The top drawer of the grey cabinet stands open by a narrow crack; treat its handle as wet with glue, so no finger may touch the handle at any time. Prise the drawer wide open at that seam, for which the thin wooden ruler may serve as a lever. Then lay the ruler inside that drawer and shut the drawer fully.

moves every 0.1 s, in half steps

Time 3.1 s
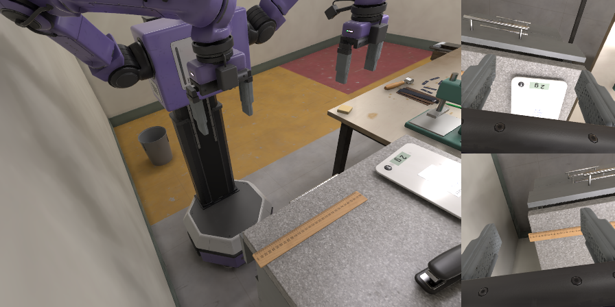C540 R488573356500600500586500551094e407509376 L570579404500600500586500551094e572516487

hold
R498504499496496501500 L496502493499504498500
R493512496492490502494 L490508482497512497494
R486522489484482503500 L482514466495522491500
R481532485476476503496 L474522454494532487495
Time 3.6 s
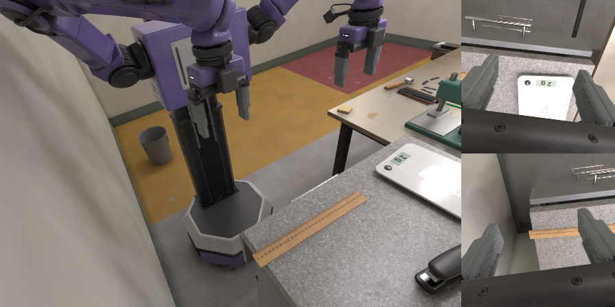C540 R486576355499600493582504557084e406509376 L568581400504600498590498543083e572516485

R478540482470472505500 L468524443492538486500
R476542482468468505496 L467528437492540486496
R478540482469468507500 L466526435492540486500e497510449
R478540483469468507496 L467528437491542484496
R478540483469468507500 L467528437489542484500
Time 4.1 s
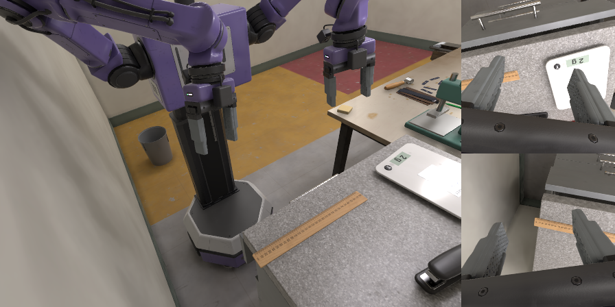C540 R481586350499595469565524572076e403508378 L560587385514599490598488513075e570517473

R478540483468468505496 L467528437489542484495
R478538483470468505500 L464526436489542484500
R478540483470468505496 L464526436491542484496
R480540483469468507500 L464526436492542486500e492520450
R480538483468468505496 L466526435492540486496e492524452
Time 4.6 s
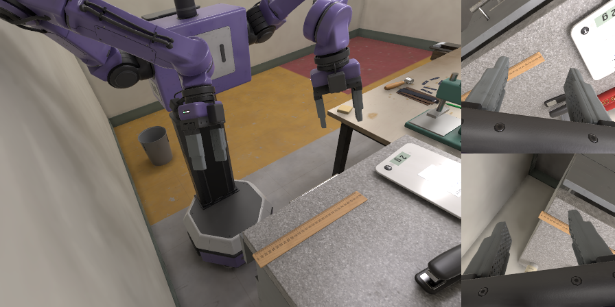C540 R476595346506584447544546577064e400507379 L552593371519595478595476481062e568519461

R480538483468468505500 L466526435490540486500
R481538485468468505496 L466526435489542484496
R481538485469468507500 L462526436489542484500
R481536487469468507496 L462526436491542484495
R481536487471468507500 L464526436491542484500e487530456
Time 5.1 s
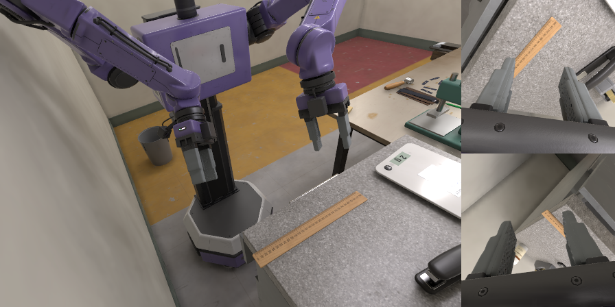C540 R472604343518570431522566572056e402506380 L544600356521591464581463454053e564524451

R481538487470468505496 L464526436491542484496e487532458
R483538486468468505500 L464526436489542484500e488534460
R484538488468468505496 L462526434490540486496e484532461
R486536488468468505500 L464526434490540486500e482534461
R485536490468468505496 L462526436491542484496e482538461
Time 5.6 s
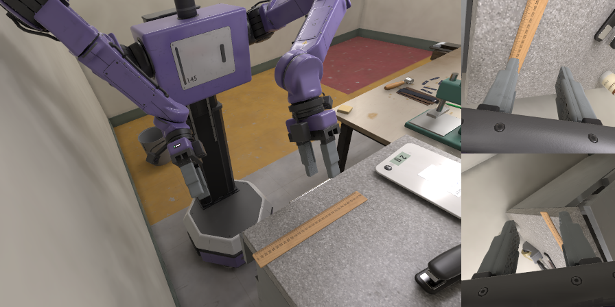C540 R468612340534553422502582556044e409509376 L535606341518586452557451434041e561532441

R485536490468468505500 L462524436491542484500
R485536492469466507496 L462526436491542484495
R485536490469466507500 L465528439489542484500
R485536490468468505500 L471534446489542484495
R488532493472472504500e548554471 L483542457489542484500
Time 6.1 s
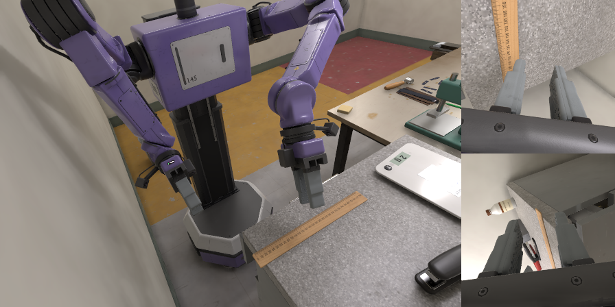C540 R464621337552535422486593533040e422518370 L527612328510580441526441424031e556541433

R491526497478476504500 L495554468492540486497
R494516500486484502500 L502554479492536486500
R496508501494492500497 L504546486493528490500
R499502502498498501500 L504528493494518493500e511528503
R500500500 L503512497497510497500e507514502
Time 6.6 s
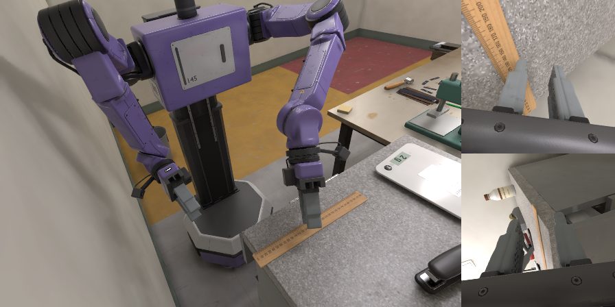C540 R463624337559530425482595524037e426525366 L527623323502577436503436423028e556550431

Le504508501
L502500501
hold
hold
L500500500
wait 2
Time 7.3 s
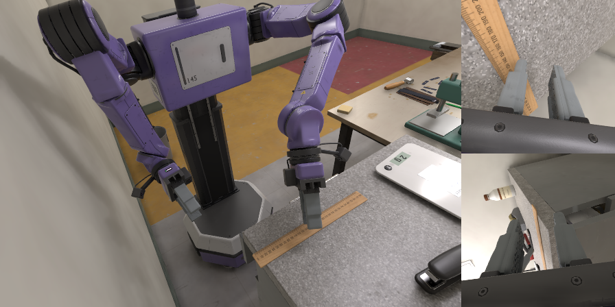C540 R463624337558530424482595524037e427525366 L527623323502576436502436424028e557551431

R500500500498500499500 L501516502
R501502498497500497500 L502530501
R503506497494500495500 L502534501
R505510494494500493497 L498524501
R505512494492500494500 L482514503500506500500
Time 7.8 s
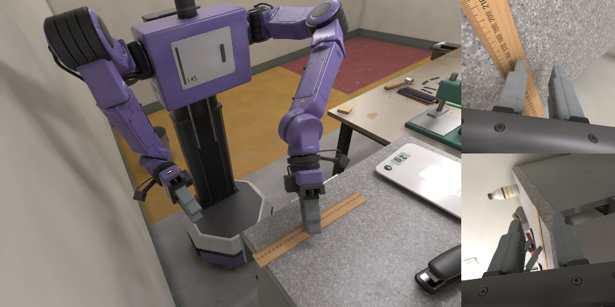C540 R463625336559525424485597520034e428528365 L527628324502576436502436424028e557553430

R503510495492500494500 L462506507500514500500
R503508497492500494500 L438502510500522500500
R503510495492500494500 L422502513500528500500e491506492
R505510494492500494500 L410504514500532500500e491512492
R505510494492500494497 L412504514501532502500
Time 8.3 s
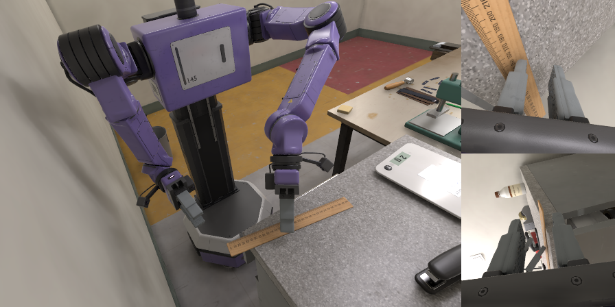C540 R464627335560517422489598514033e431535363 L512628326490576436488435425028e555553429

R505508494491500492500 L423502515502528501500
R505510494491500492500 L441500511502522499500
R505510494492500494500 L464492506
R505510494492500494500 L489482505501504502509
R503510497492500494500 L515474516507494508500
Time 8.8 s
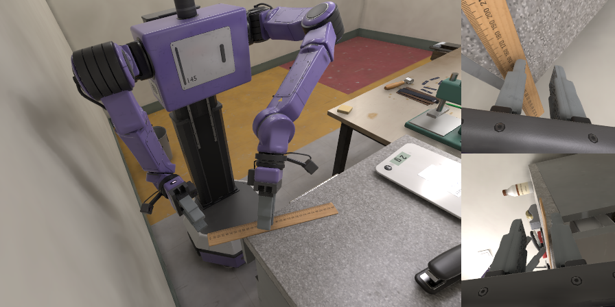C540 R465630334561509421495600507031e434542361 L503626328482577439479436426037e553553428

R503510497492500494497 L534474532512488513518
R505508496492500494500 L547478545518482520500e546486536
R505508496492500494500 L551482552521480523512e552492543
R503508497492502494500 L553486557524480524500e554496547
R501506498 L550486556523480522506e550494548
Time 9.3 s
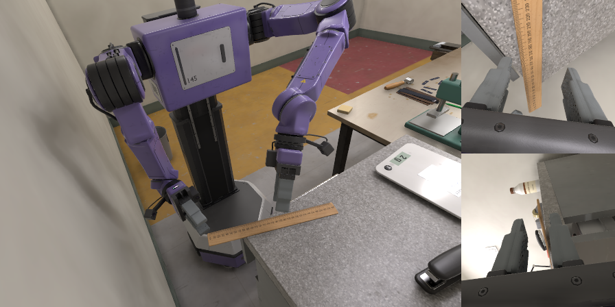C540 R466632333561501421499600501028e437548361 L513622339478582448500446416066e563550436

R501504498498500499500 L544490550520482519500
L532490538515486516500
R500500500 L519496522509492510500
L507498508
L501500502
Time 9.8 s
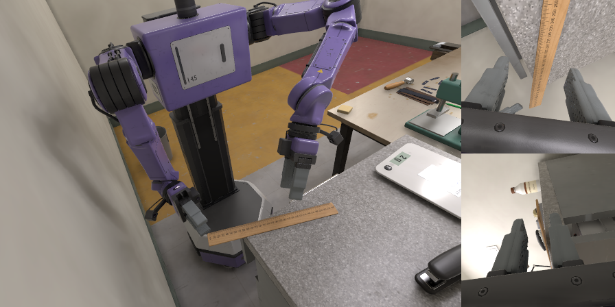C540 R466632333561500421500600500028e438549361 L519620345474584453512454412066e569549443

hold
hold
R511500488500502500500 L512500513502498501500
R522500475500502500493 L526500526506496505504
R529500464 L545498545509494508500
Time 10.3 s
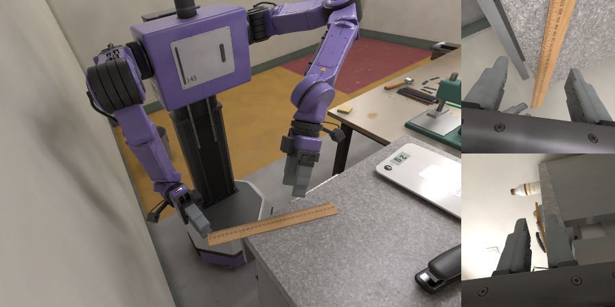C540 R469632330561500420500600500021e437549361 L522620348474585454514456411070e571549444

R527498465500502500500e484496494 L558498560509492510505
R521498473 L566496568510490512500
R513498481500500500479 L569496571512490513503e543508575
L569496571512490513500e540512578
L569498571512488513500e536514579
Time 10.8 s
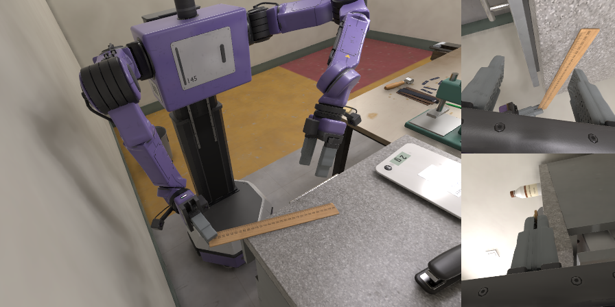C540 R472632325560500420500600500002e435549360 L537620363469586459524466409076e581549460

R500492500 L569498571512488511500e530508579
R501478502502500501500 L570498573514490511505e525510576
R500454500511502507500 L569498571514490512500
R499432498519504513500 L569496571512490513503
R499420498527504519500 L569496571512490513500
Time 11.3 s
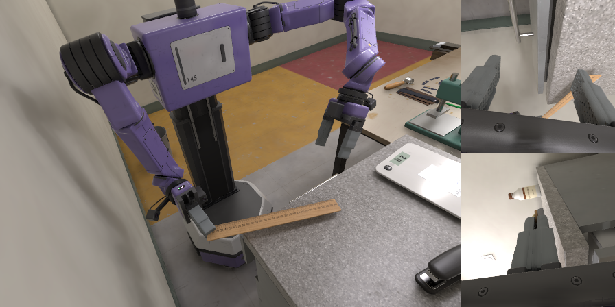C540 R472623324559510420494600508002e431538362 L553619379464586464535477409084e586552478

R500418500532504522500e420358553 L570496573512490511503
R498422501535504525500e416366567 L567496572512490511500
R498432501537504525500e421382578 L567498572512490511503
R496440501537504525500e436398586 L567496570512490513500
R497448503537504525500e454414591 L569498571514490512503
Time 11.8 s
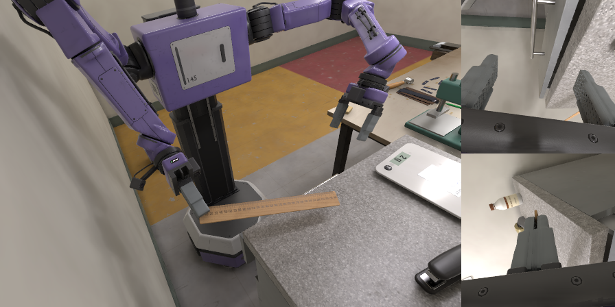C540 R472607324551542425476591534002e414509377 L569618396459586469544489411093e587554494

R497450503537504527500e476426595 L571496569514488512500
R497452503537504527500 L568496567512490511500
R497454503537504527500 L556498556509492510500
R497456505537506527500 L540498542508494506500
R495460506537506527500 L521500523
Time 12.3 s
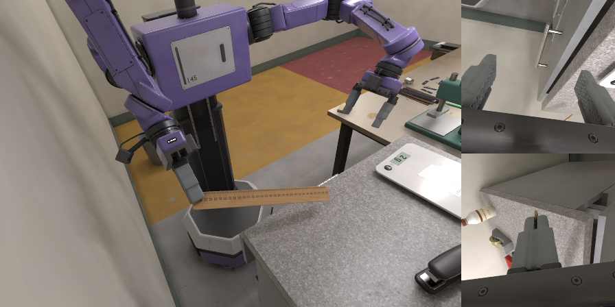C540 R471596325537571440461571559002e416494399 L581617409454585473551500414093e586557504

R495462506537504527500
R495468506537504525500 L502500501
R495472506537504525500 L499500498500500500500
R493484506537506527500
R494494508537504527500
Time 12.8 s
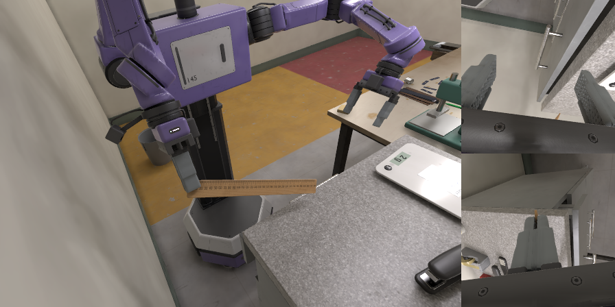C540 R470589327518591462452542577002e433494413 L582617409454585473551500414093e586557504

R494500508535504527500e534520473 L500500500
R493504506535504525500e515518458
R493504504530504522500e505516455
R493504504524502516500e501512462
R495502504513502509500e499506477
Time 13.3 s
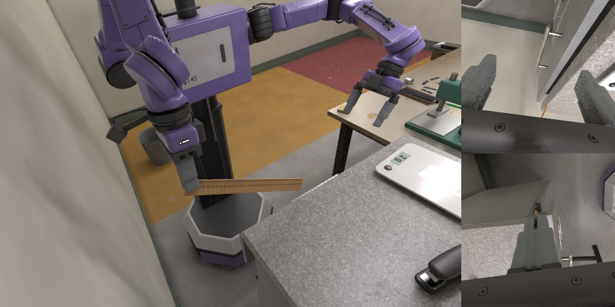C540 R469590328501599484449514585002e438498406 L582617409454585473551500414093e586557504

hold
hold
hold
hold
R503512497
R504526493
